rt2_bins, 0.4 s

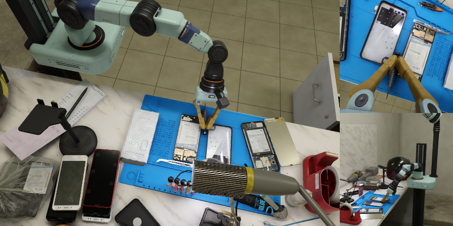R 488 -182 27, 8 -53 -85, -99 -15 0, 0. Camera 420 -547 719, -6 48 -88, 98 20 4

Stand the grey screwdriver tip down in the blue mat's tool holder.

0 127 146 130 133 128 120 204
